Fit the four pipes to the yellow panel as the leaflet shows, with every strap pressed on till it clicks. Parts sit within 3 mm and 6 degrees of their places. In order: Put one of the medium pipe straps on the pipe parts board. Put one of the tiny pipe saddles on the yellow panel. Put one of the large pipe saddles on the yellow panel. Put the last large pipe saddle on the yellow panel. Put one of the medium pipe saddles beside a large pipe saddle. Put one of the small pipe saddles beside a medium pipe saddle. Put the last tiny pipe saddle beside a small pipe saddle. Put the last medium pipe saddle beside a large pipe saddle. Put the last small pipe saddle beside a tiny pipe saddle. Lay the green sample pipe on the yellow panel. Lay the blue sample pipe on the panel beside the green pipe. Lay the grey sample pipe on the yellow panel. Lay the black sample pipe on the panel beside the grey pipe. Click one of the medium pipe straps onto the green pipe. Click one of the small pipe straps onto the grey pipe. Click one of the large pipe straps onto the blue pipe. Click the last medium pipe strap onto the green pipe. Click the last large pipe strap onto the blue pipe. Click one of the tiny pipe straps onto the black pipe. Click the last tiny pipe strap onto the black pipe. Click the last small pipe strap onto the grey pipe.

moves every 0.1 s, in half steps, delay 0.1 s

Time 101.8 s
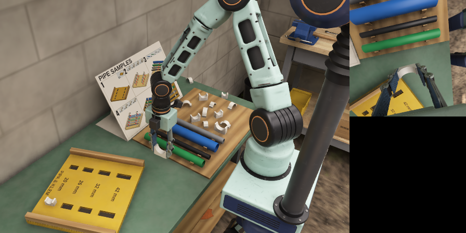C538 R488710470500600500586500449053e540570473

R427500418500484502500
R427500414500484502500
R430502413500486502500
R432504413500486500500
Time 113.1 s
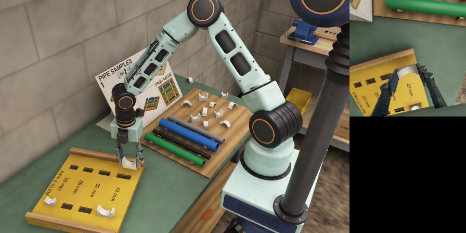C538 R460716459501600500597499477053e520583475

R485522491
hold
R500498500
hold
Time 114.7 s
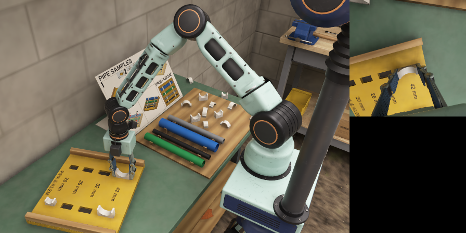C538 R456725456500600499598500479053e513590474

R500500500
hold
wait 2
R500500500500500500515
R500500500500500500508
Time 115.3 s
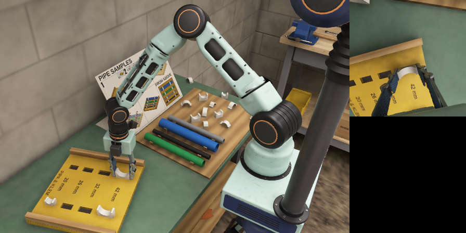C538 R456725456500600499598500479053e513590474

hold
hold
R500492500
R500474500
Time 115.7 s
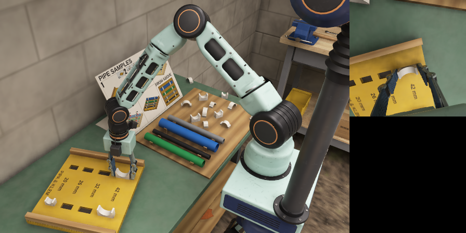C538 R456725456500600499598500479061e513590474

R507460507500504500500
R524458528500510500500
R540464552500516500500
R555478568500522500500
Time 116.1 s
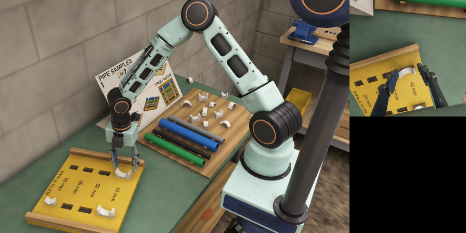C538 R459717460499600500597501474061e518585474

R564490578500526498473
R567496583498528498500
R567498583498528500500
R569500583500528500500
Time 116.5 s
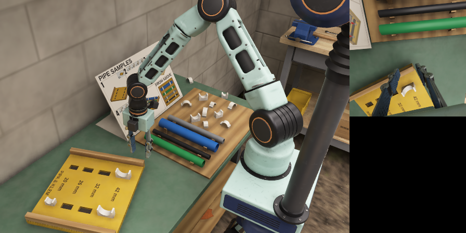C538 R472714477499600499590500456046e530579478

R565498580500526500500
R565500580500526498500e552498525
R567500583500528498500
R567500583500528500500
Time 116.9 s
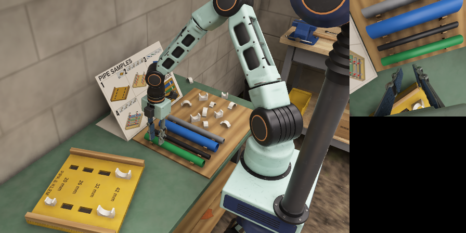C538 R486714495499600499579500439034e541578484

R567500581502526500500
R565500580502526498500
R565500580500526498500
R565502580500528500500
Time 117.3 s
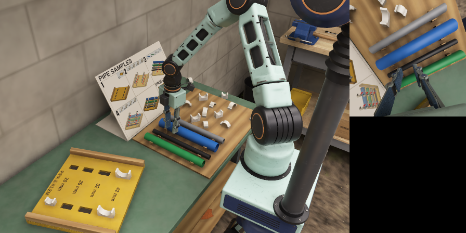C538 R500714513500600500565500424034e552578488

R565502582500528500500
R567502583500526500500
R564504578500526500500
R560506573502524500500
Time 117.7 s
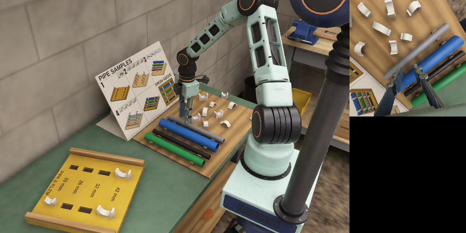C538 R514715532499600499548500412034e561581492

R554508566502522498500
R540512550500518498500e521522518
R525512533502512500500
R513508517
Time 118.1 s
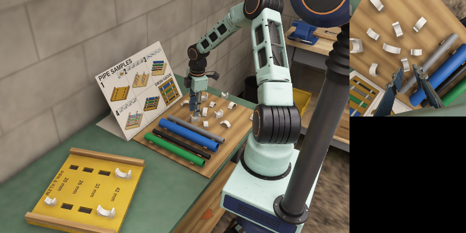C538 R524717544499600499534499406034e567586497

hold
hold
R500512500
R500526500
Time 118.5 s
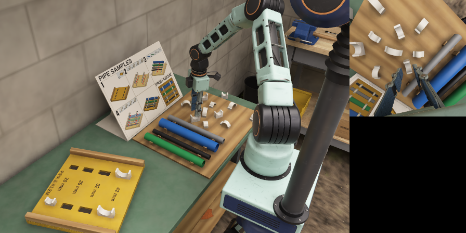C538 R525718546499600500533501406034e568587498

R498532500
R498532500
R500526500
R500518498
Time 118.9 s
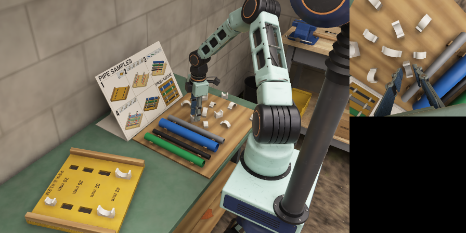C538 R525724545499600500533500406034e566590500

R500508500
hold
hold
R500500500498500500476
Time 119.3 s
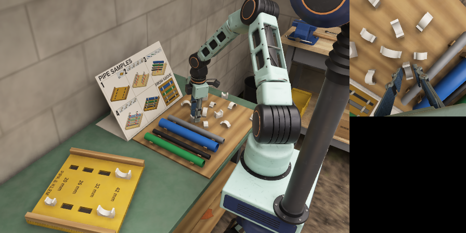C538 R525726546499600500533501406034e566591501

hold
hold
hold
hold
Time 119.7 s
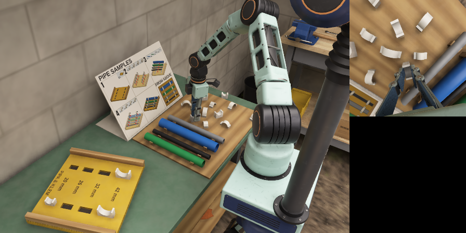C538 R525726546499600499533500406020e566592501

hold
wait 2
R498476498
R492454490
R471444471500506498500
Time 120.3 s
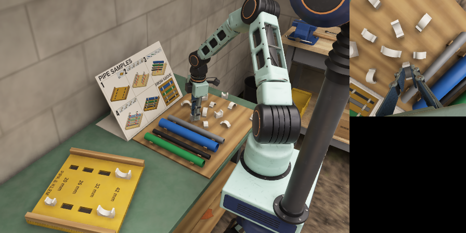C538 R525723545499600500533500406019e566591500

R446448450500510498500
R426460434500512500500
R421472428500514500500
R420484425498514500500
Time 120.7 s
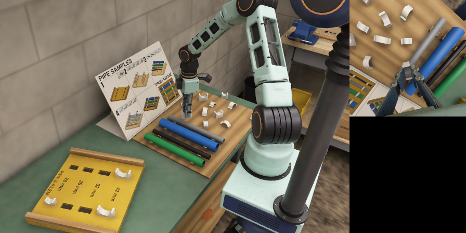C538 R513713533499600500526501403019e560581493

R418490423498514500500
R418494423500514502500
R416496423500514502500
R418498425498514500500e449498477
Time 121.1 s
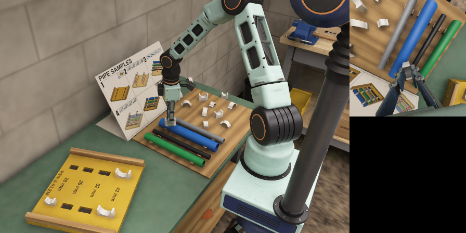C538 R495711516499600500515500401019e548576485

R418500425498514500500e447502477
R416500423500514502500e444502472
R416500423500514502500
R416500423500516500500
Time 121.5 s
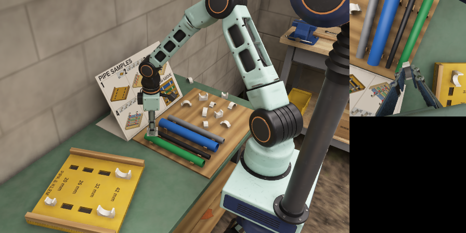C538 R477711499499600500504500400019e536576479

R418502423500516500500
R418504423500514502500
R418504425500512502500
R420508425500514502500
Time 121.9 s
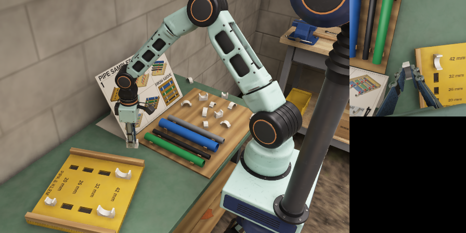C538 R459711482500600500493500400019e522579471

R420512425500514502500
R423520428500512502500
R432526437500512502500
R449534453500510502500
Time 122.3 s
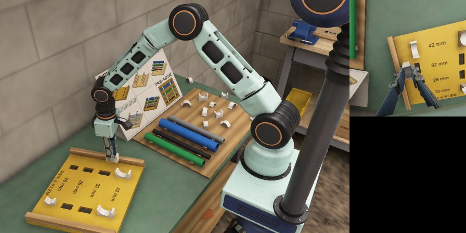C538 R443715466500600499483499402019e509584463

R468536472
R488524488
R496508497
hold
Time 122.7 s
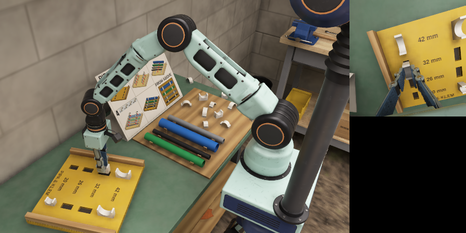C538 R437721460499600499479499402019e502591459

hold
R500508500
R500514500500502500500
R500512500
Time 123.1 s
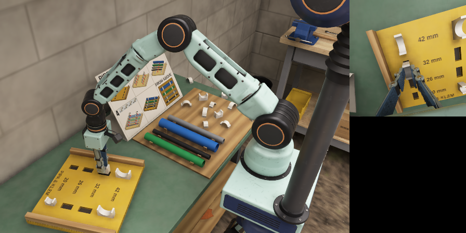C538 R437722460499600499479499402019e502591459

R500506500
R500506500
R500508500
R500510500
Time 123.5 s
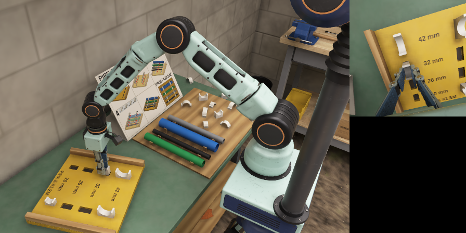C538 R437723460499600499479499402019e501592459

R500512500
R500510500
hold
hold
R500502500500500500514
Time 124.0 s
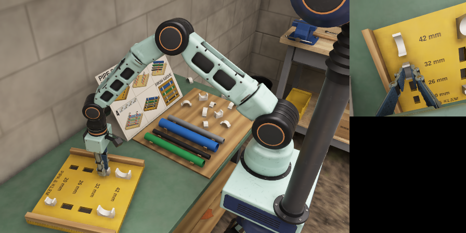C538 R437725460499600499479499402019e500593459

R500502500500500500508
hold
hold
hold
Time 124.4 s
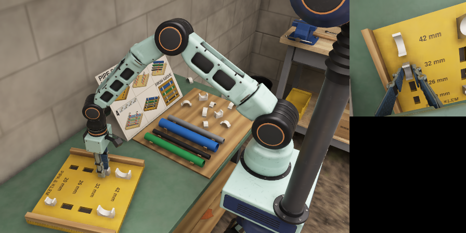C538 R437725460499600499479499402028e500594459

hold
R500488500e505494505
R500464500e514480502
R516454513500504500500e528466505
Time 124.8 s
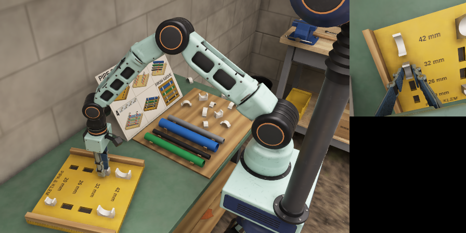C538 R437723460499600499479499402028e501593460

R546460536500510500500e540458513
R571474557500516500500e551458523
R582486565500518500500
R588494568500518498525
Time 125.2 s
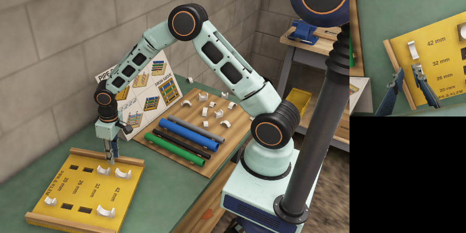C538 R448716469498600500470499405028e509584462

R589496570498518498500
R588496568498520498500
R589498570500520498500
R590500568500520500500
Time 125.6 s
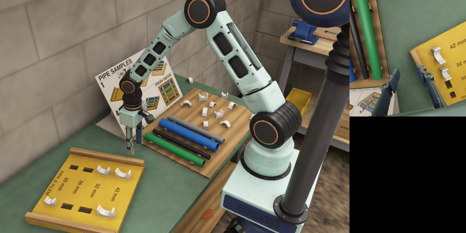C538 R467715484499600499457499410053e520578468

R590500568500520500500
R587500570500518498500
R587500570500518498500
R590500568500520500500
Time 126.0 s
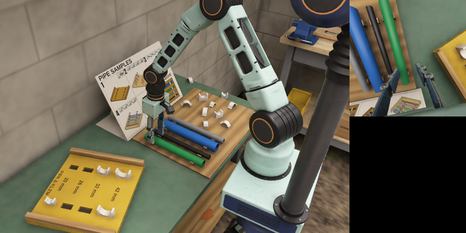C538 R486715500499600500445499417053e531575474

R590500568500520500500
R588500568500518498500e552500529
R587500570500520498500
R589500570500520498500
